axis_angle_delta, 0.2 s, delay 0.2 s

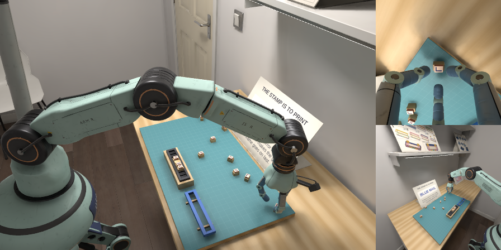R 585 -282 56, 0 0 -100, -99 -14 0, 33, tips 0 -25 147, 21 12 147, -21 12 146. Base. Camera 169 -698 755, 26 76 -60, 94 -35 -3

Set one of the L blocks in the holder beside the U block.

position: 0.0 0.0 -1.7; gripper: 3.3; thumb: 0.0 0.1 0.0; index: 0.0 0.0 0.0; middle: 0.0 0.0 0.0
